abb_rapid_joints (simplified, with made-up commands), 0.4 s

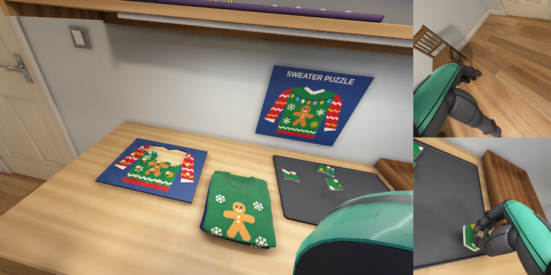R joints -35 21 92 100 43 -77 7, 2 -748 72, 0 0 -100, 24 -97 0, 5, tips 15 37 124, 24 56 126, 6 57 125, -10 41 63, -22 39 57. L joints -16 36 65 132 54 -99 8, 299 520 167, 1 -1 -100, -91 -41 0, 96, tips 15 12 123, 21 -106 124, 4 -106 125, -13 -107 122, -28 -104 102. Torso joints 226. Base. Head -34 27. Camera 141 -52 495, 66 -50 -56, -55 -83 8
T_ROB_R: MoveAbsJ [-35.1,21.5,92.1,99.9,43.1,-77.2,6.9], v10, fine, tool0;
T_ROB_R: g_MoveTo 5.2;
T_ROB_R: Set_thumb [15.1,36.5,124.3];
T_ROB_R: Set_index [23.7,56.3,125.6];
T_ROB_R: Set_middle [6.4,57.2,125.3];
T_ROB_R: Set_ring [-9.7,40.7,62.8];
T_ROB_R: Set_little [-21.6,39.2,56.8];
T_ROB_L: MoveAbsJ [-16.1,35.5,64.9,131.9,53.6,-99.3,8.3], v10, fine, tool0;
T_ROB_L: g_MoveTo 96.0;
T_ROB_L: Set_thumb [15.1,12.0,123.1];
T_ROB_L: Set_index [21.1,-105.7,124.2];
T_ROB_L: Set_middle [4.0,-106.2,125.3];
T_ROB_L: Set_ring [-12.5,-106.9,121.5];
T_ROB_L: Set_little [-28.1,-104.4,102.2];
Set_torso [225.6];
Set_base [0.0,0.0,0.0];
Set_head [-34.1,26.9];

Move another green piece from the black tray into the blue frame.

T_ROB_R: MoveAbsJ [-34.1,20.6,85.6,118.7,38.7,-86.9,22.0], v300, fine, tool0;
T_ROB_R: g_MoveTo 0.4;
T_ROB_R: Set_thumb [15.2,40.3,123.3];
T_ROB_R: Set_index [23.7,55.1,125.0];
T_ROB_R: Set_middle [6.3,55.3,124.4];
T_ROB_R: Set_ring [-9.7,40.8,61.7];
T_ROB_R: Set_little [-21.0,39.7,56.2];
T_ROB_L: MoveAbsJ [-16.1,35.6,65.0,131.9,53.7,-99.4,8.3], v10, fine, tool0;
